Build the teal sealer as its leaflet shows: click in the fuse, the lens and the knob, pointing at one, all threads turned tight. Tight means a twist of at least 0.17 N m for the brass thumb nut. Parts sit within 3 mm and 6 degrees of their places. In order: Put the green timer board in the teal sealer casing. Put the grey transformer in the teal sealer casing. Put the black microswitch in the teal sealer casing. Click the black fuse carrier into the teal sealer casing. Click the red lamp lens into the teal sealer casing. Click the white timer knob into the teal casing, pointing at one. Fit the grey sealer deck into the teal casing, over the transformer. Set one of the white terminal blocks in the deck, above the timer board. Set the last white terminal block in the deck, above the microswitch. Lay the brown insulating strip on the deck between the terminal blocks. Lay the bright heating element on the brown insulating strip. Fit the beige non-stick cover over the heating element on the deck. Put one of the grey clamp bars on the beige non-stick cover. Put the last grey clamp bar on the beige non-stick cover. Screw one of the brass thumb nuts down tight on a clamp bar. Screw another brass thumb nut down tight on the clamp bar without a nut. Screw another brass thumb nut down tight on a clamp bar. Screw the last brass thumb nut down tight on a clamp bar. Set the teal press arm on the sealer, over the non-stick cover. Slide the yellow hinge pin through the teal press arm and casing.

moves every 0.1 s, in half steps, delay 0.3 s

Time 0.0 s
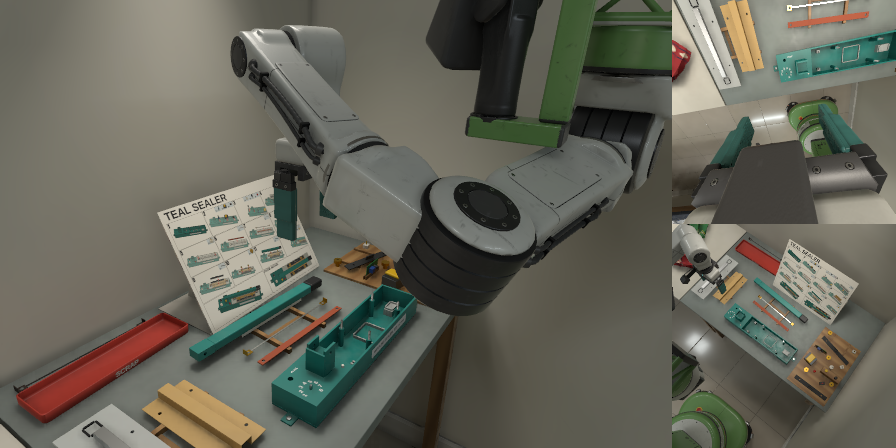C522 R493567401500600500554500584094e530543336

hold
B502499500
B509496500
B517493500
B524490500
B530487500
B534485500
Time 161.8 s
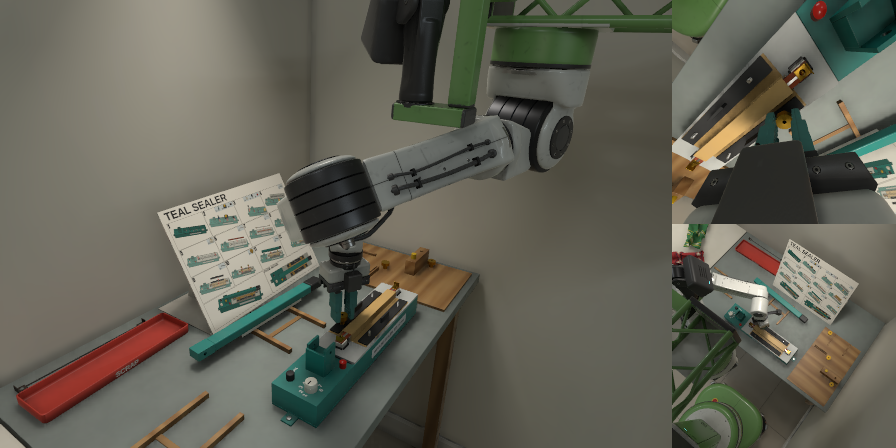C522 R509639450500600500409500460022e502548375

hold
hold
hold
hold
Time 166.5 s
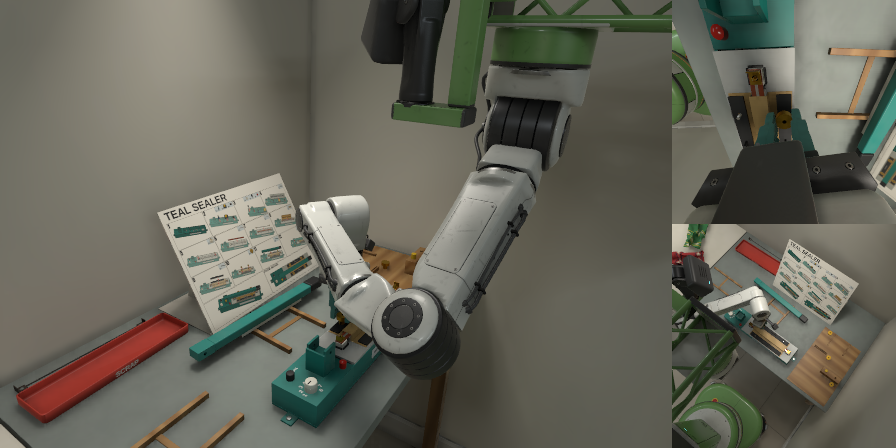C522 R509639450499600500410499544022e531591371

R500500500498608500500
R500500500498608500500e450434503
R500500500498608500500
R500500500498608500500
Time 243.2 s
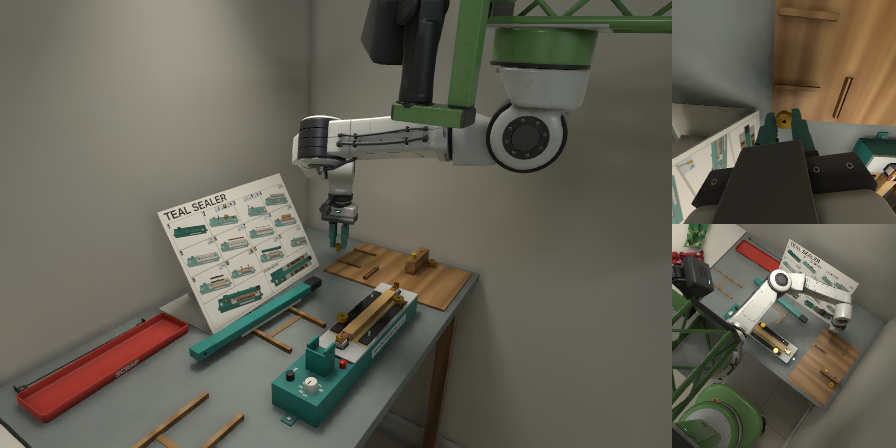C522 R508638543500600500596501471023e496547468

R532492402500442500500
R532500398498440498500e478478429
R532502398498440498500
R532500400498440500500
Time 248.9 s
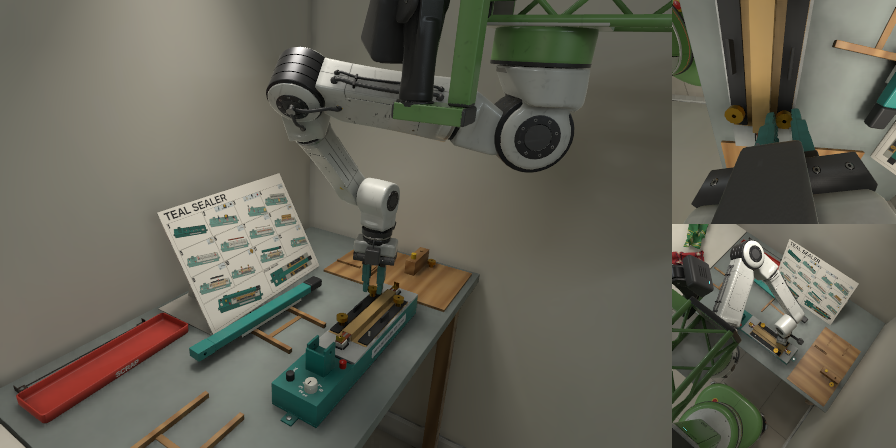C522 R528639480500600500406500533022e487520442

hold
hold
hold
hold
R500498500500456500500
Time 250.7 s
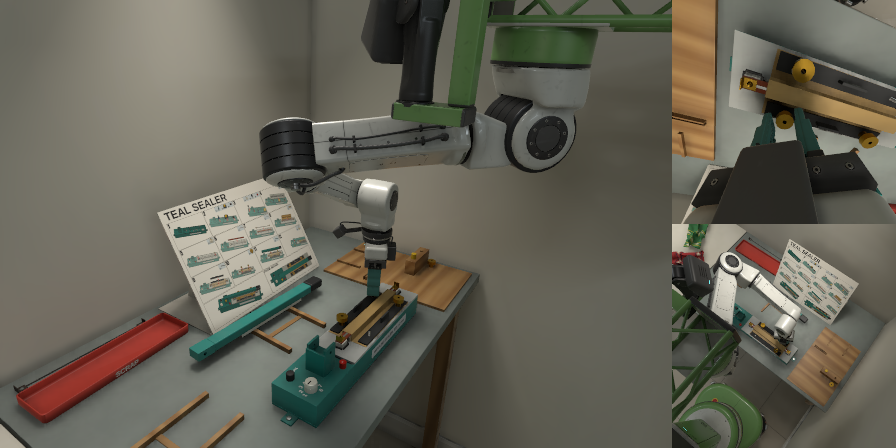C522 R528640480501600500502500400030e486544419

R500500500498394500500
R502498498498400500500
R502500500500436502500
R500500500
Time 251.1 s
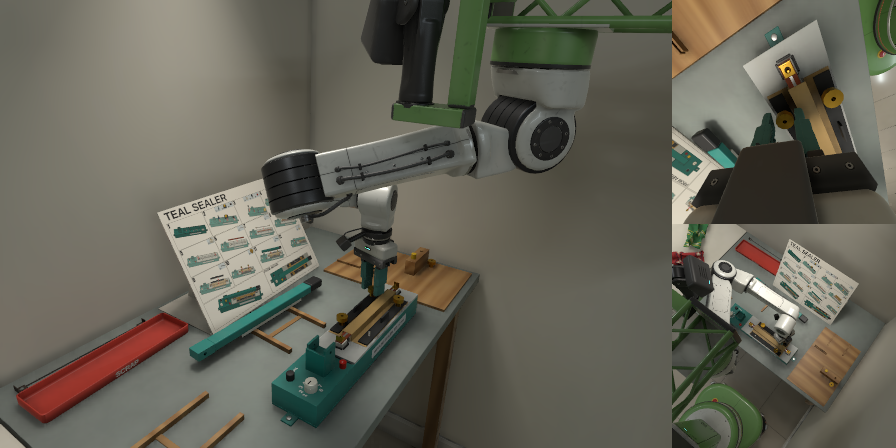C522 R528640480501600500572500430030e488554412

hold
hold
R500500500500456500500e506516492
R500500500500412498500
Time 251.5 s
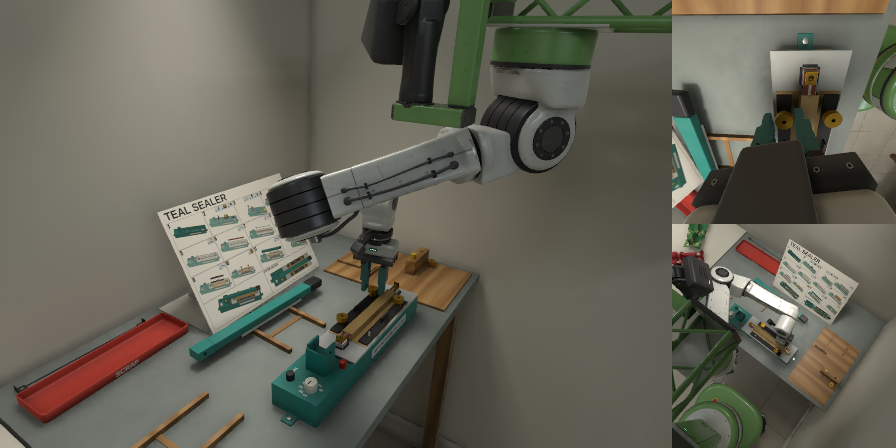C522 R528640480500600500593500462030e491561408

R500498500500396498500
R500498500500394500500
R500500500498394500500
R500500500498394500500e535556486
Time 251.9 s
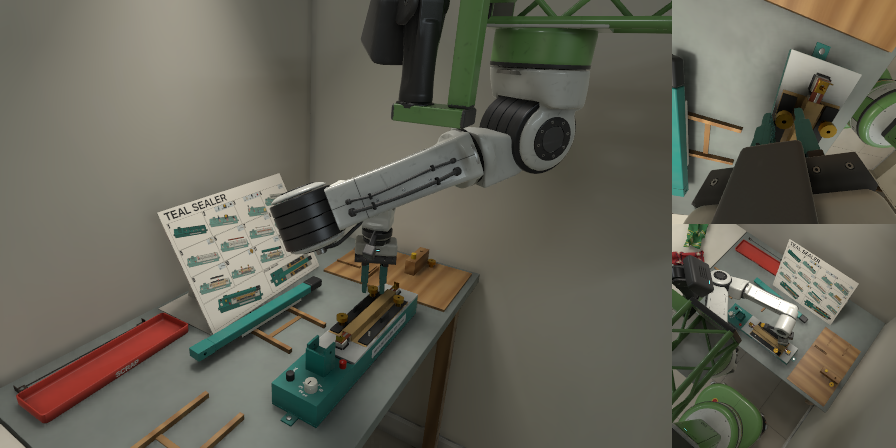C522 R528640480501600500600499502030e493565406

R500500500500394502500
R500500500500392502500
R502500500500392500500e545560491
R502498500500394500500e526534496
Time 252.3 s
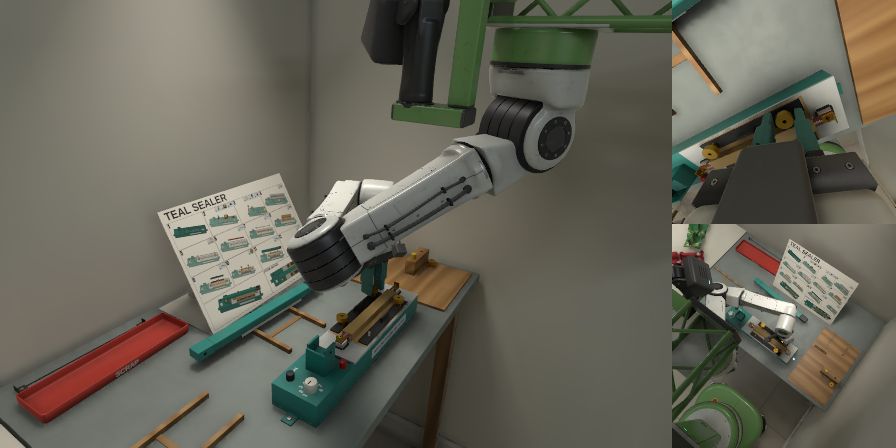C522 R528639480501600500570500572030e500578402

R500498500500394500500e510514499
R498500500500400500484e502502500
R500500500500438500500e498498502
R502500500500478500500
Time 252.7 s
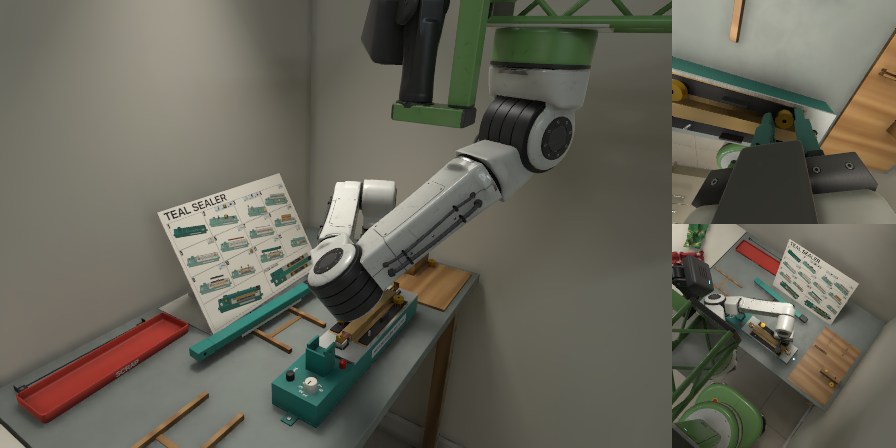C522 R528639480500600500498500600030e508589400

hold
R500500500500500500500
hold
hold
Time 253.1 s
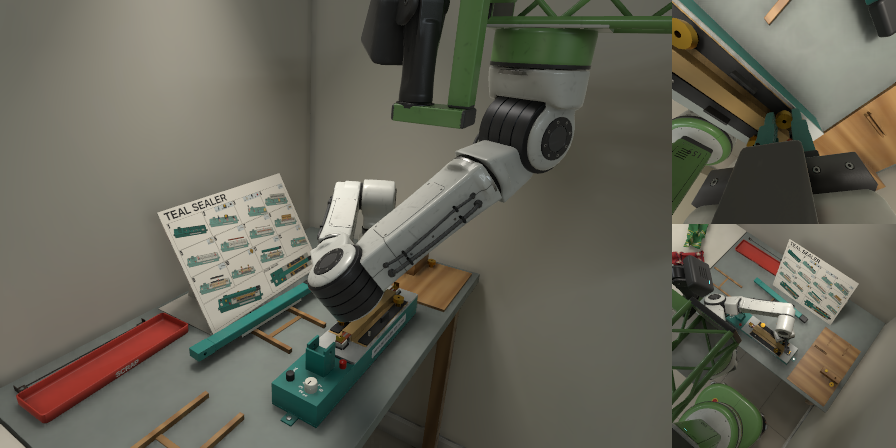C522 R528639480500600500462500592023e508589400

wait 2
R500500500500544500500
R500500500500588500500e459446510
R500500500500606500500
R500500500500606500500
R500500500500606500500e459438520
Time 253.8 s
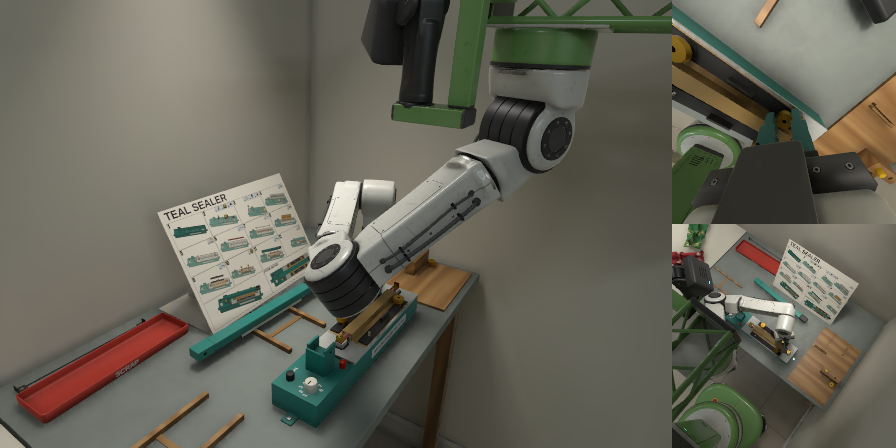C522 R528639480500600500482500598022e507587400

R500500500500606500500
R500500500500606500500
R500500500500606500500e471440524
R500500500500606500500
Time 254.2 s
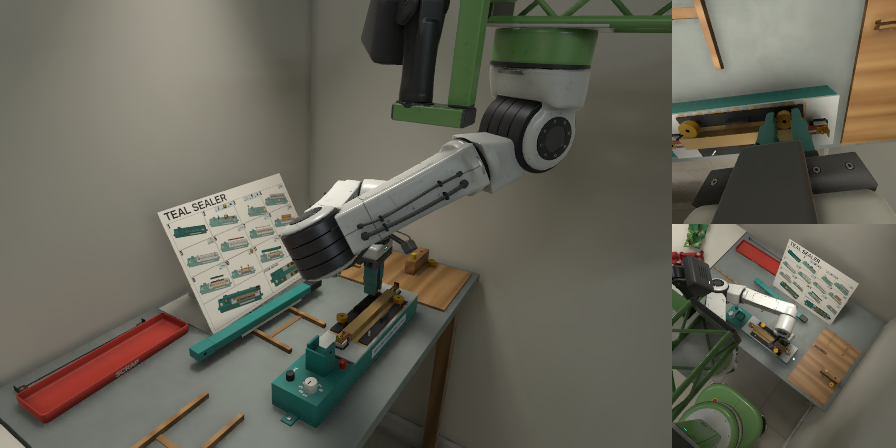C522 R528639480501600500557500582022e498574403

R500500500502606500500
R500500500502606500500e478442529
R500500500500606500500
R500500500500606502500
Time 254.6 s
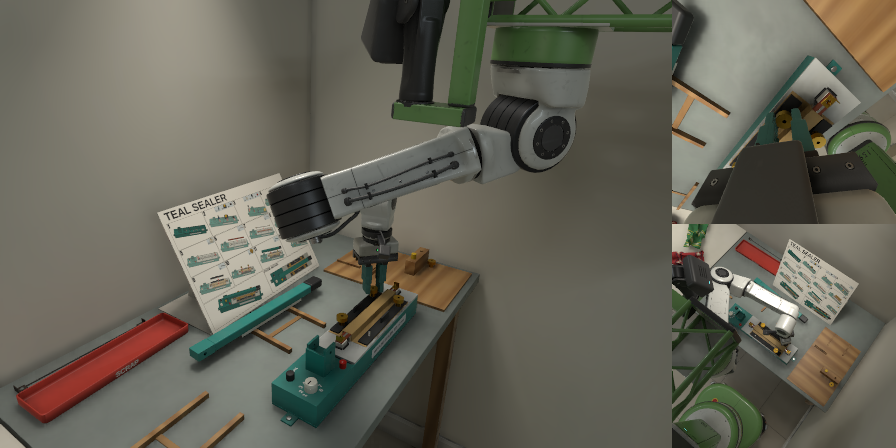C522 R528639480501600500598499519022e491562408

R500500500500608502500
R500500500500608500500
R500500500500600500500e492456534
R500500500502562500500
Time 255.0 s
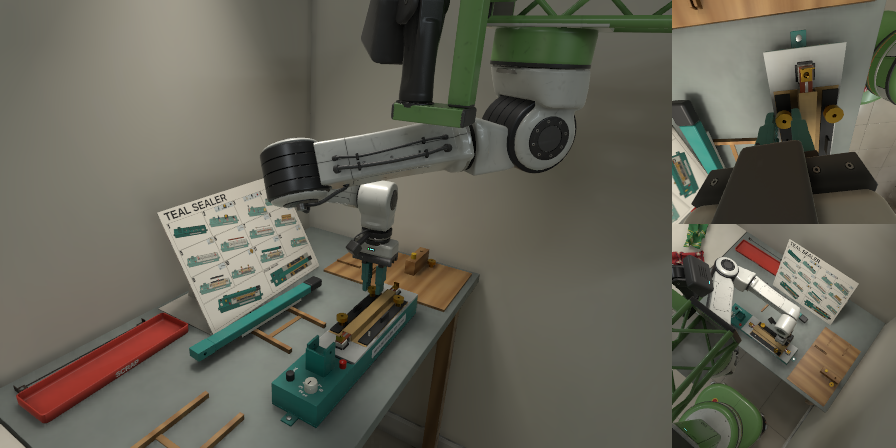C522 R528640480500600500583499444022e487550414

R500500500502522500500
R500500500500504500500
hold
hold
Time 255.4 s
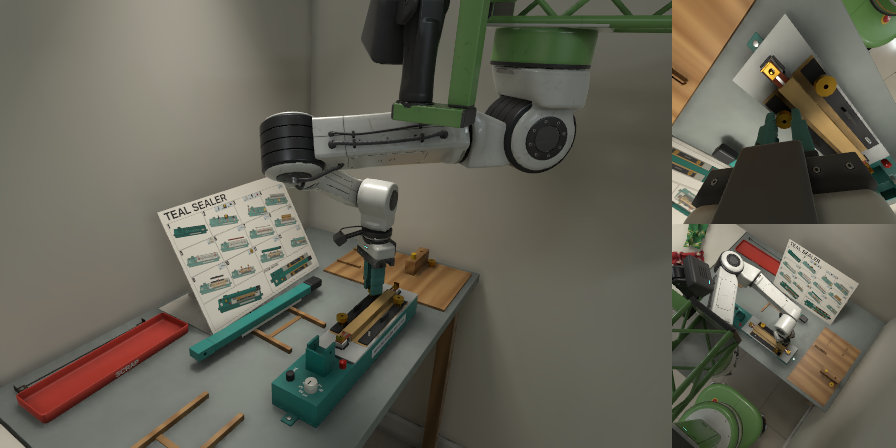C522 R528640480501600500540500408022e485542420

R500500500500542500500
R500500500500586500500e496462532
R500500500500606500500
R500500500502606500500
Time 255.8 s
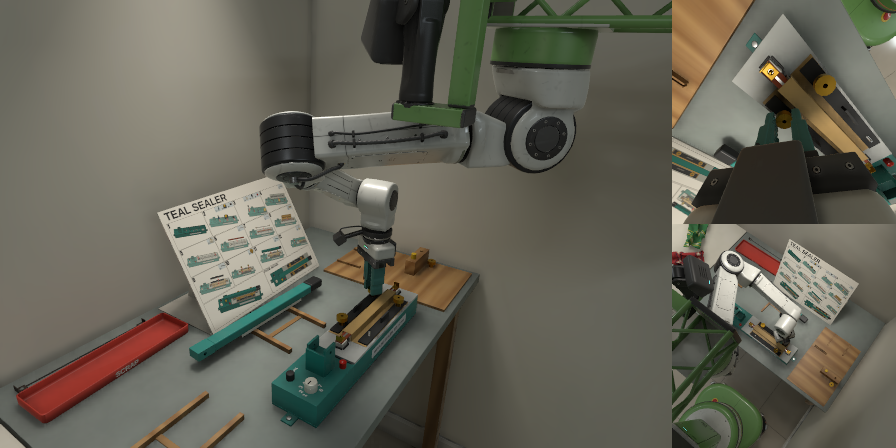C522 R528640480501600500536500407022e485542420

R500500500502606500500e502458538
R500500500502606500500
R500500500500606500500
R500500500500606500500e501486514
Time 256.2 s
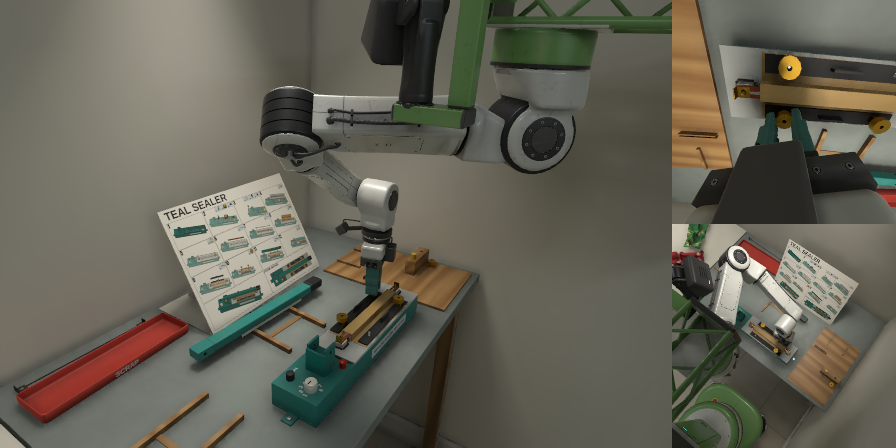C522 R528640480501600500462500408022e485534427

R500500500502608500500e500502498
R500498500502608500500e500500498
R500500500500606500500
R500500500500598500510
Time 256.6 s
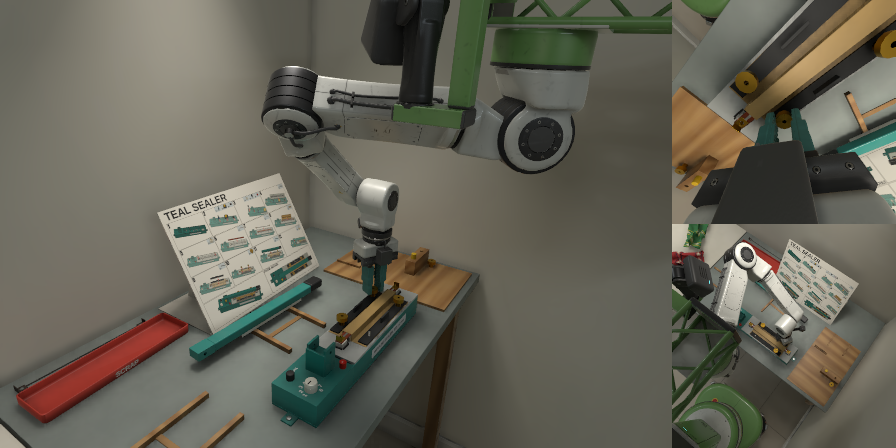C522 R528640480501600500408500462022e485527434

R500500500500562500508
R500500500500524500500
hold
hold
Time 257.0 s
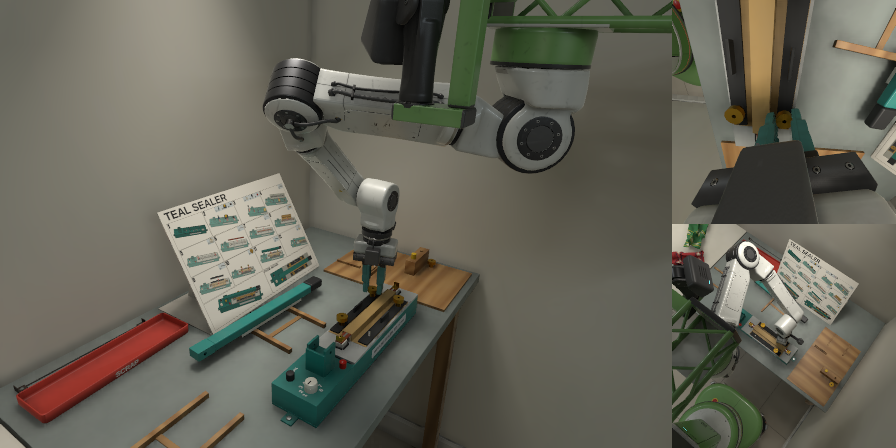C522 R528640480500600500406500533022e486524437

hold
hold
hold
hold
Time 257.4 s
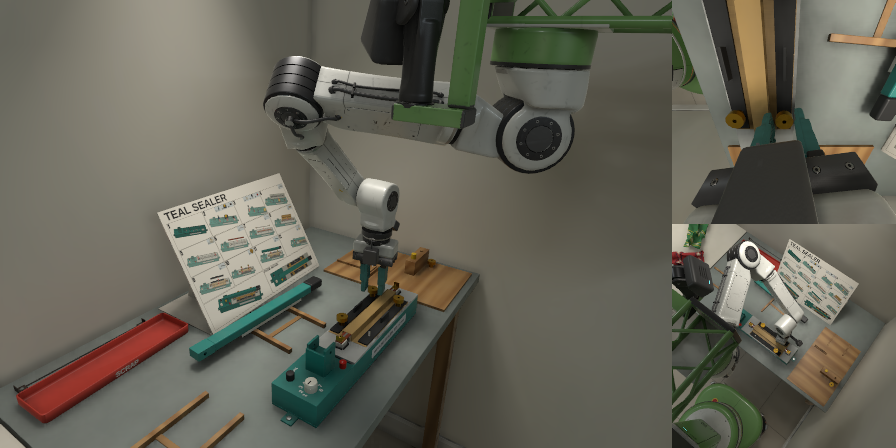C522 R528640480500600500407500537030e486523438

R500498500500456500500
R500498500500414500500
R500500500500396500500
R502500500500394500500
R502500500500392500500
R500500500500392502500e500538470
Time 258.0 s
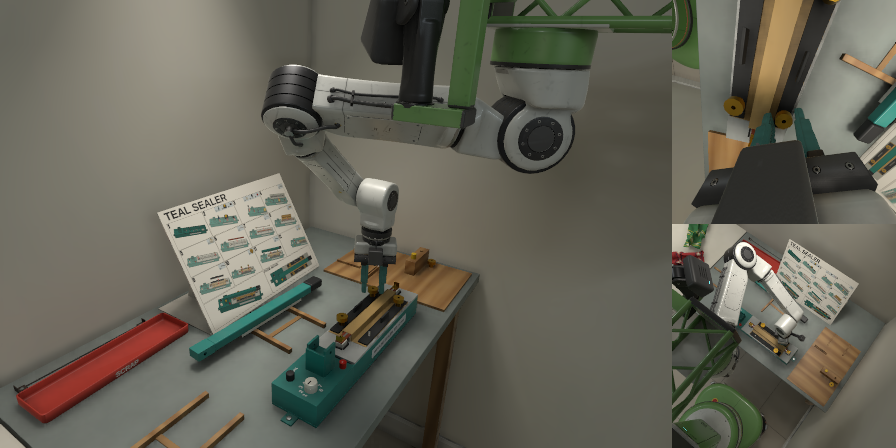C522 R528640480501600500400501498030e485526434

R500500500500394502500
R500500500500394500500
R500500500500394500500
R500498500500394500500
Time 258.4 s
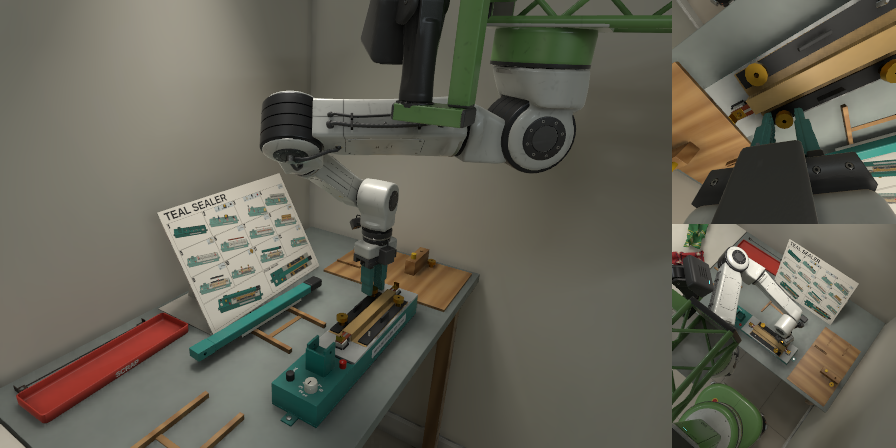C522 R528640480500600500431500427030e485535426

R502498500500394500500e508544468
R500500500500392500500
R500500500498392500500
R500500500498394500500
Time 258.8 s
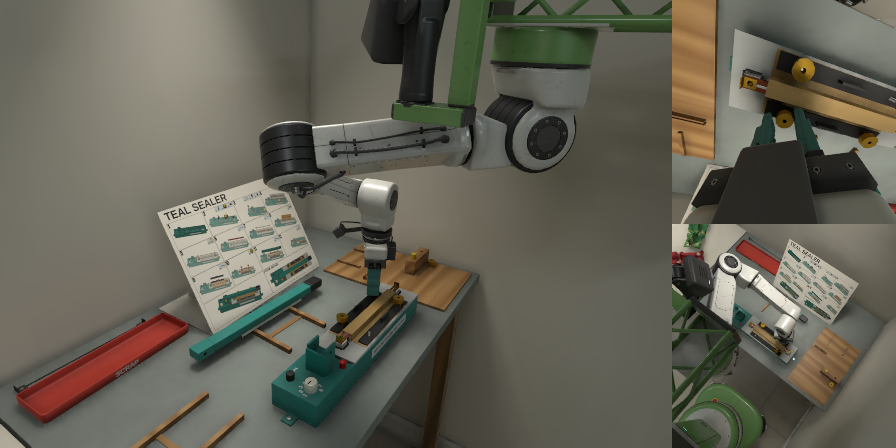C522 R528639480500600500502500400030e486545418

R500500500500394500500
R500500500500400502500
R502500500500438502500
R502500500500478500500
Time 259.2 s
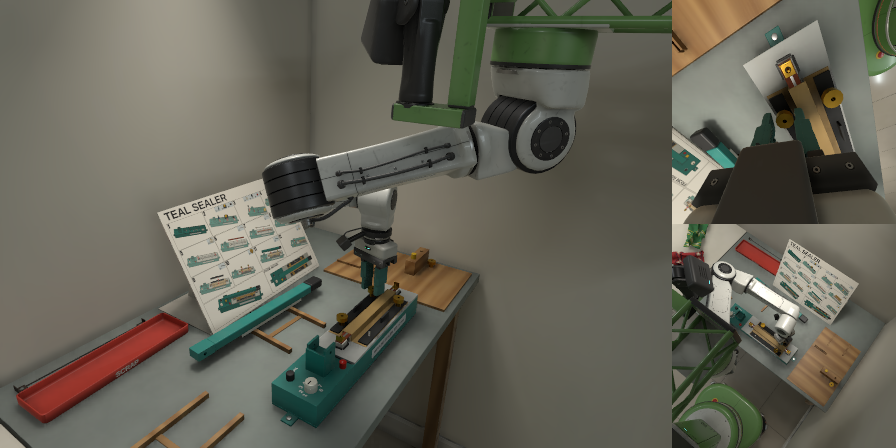C522 R528640480501600500572499431030e489556411

hold
hold
R500500500500456500500e508516494
R500500500500412500500
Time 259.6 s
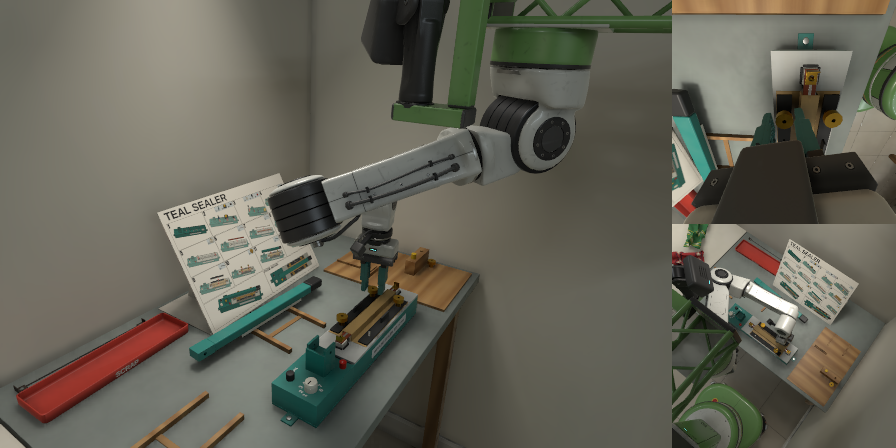C522 R528640480500600500593500463030e492563408

R500500500500396500500
R502500500500394500500
R500500500500394500500
R500500500498394500500e537558486
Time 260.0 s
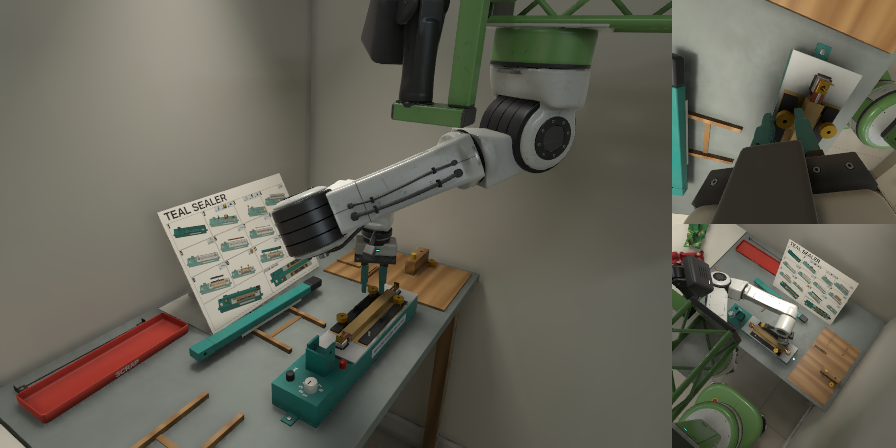C522 R528640480500600500600500503030e494567406

R500500500498394500500
R500500500500392500500
R500498500500392500500e533542492
R502498500500394500500e516520499
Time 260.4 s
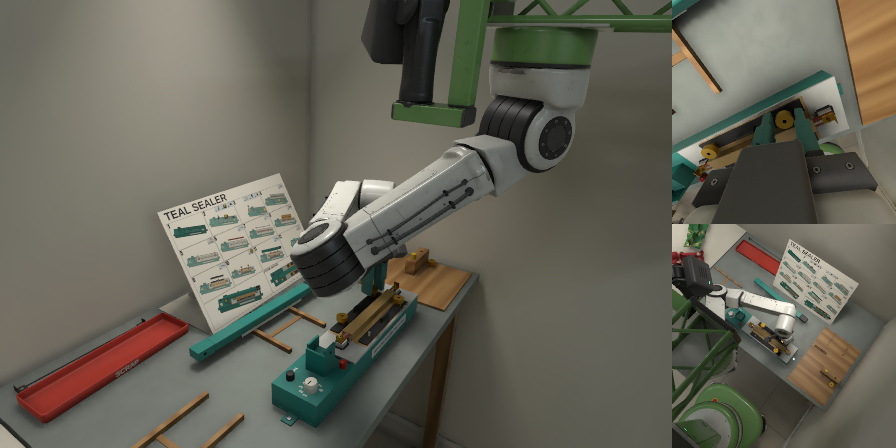C522 R528640480500600500569500572030e501580401

R500500500498394502500e506510500
R500500500500394500500e502504500
R500500500500394500500e496496502
R502500500500394500500e512514499
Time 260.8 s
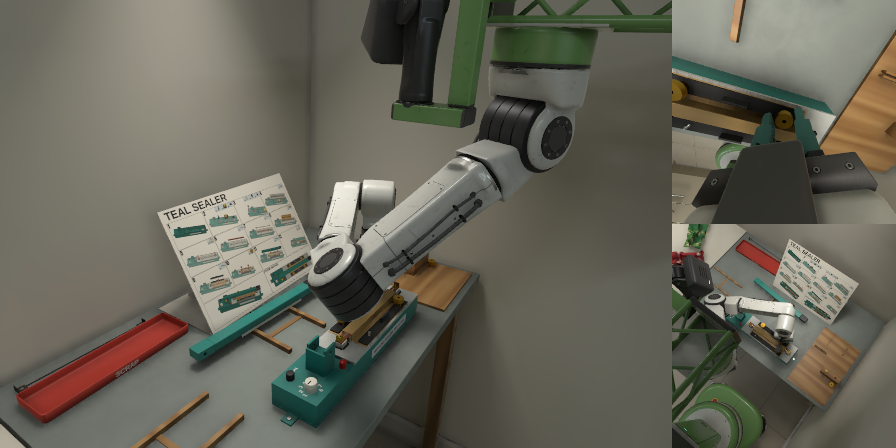C522 R528640480500600500497500600030e508589400

R502498500500394500500
R502498500500400500484
R500500500500436500500e534534500
hold
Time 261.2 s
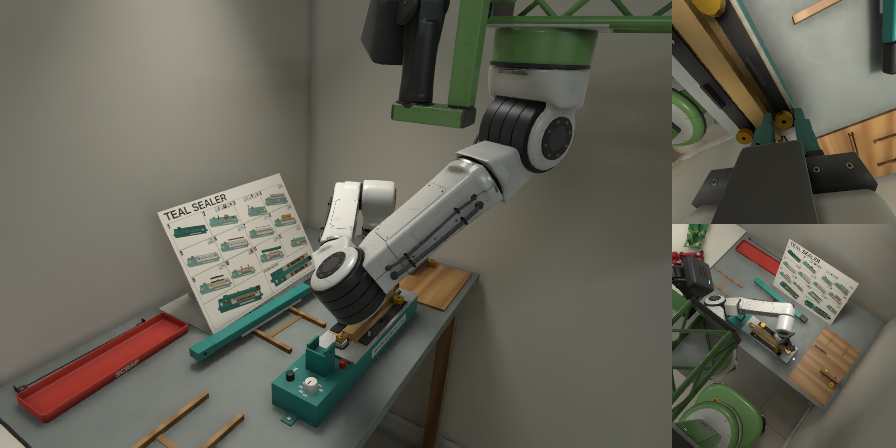C522 R528640480500600500428500569030e509590400

hold
hold
hold
hold
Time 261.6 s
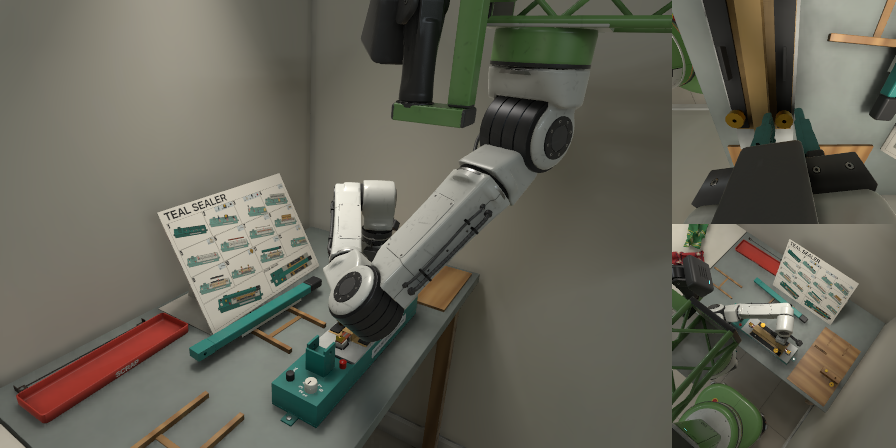C522 R528640480500600500407500537027e517598399

hold
R500500500500542500500
R500500500500586500500
R500500500500604500500e442436505
R500500500500606500490
